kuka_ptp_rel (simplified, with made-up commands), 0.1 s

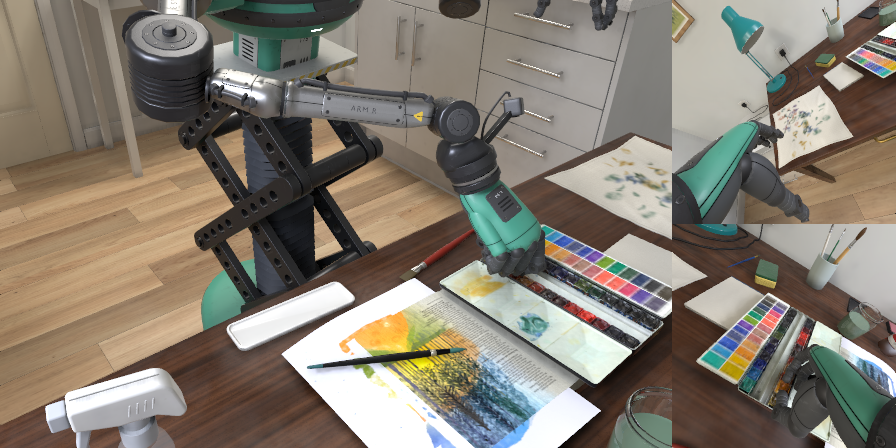R joints 75 44 -82 90 56 -57 62, 584 -136 789, -15 23 -96, 98 -8 -17, 5, tips 18 32 107, 18 60 108, 7 44 67, -10 41 59, -21 41 54. L joints 11 54 24 137 59 -100 26, 407 330 999, 0 0 -100, -100 0 0, 96, tips 15 12 123, 21 -106 124, 4 -106 125, -13 -107 122, -28 -104 102. Torso joints 221. Base. Camera 863 -753 1270, -58 60 -55, 72 69 0

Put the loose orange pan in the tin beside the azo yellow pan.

R: PTP_REL {A1 -0.07, A2 -0.04, A3 -0.01, A4 -0.09, A5 -0.05, A6 0.08, A7 -0.01}
R: GRIP(1.4)
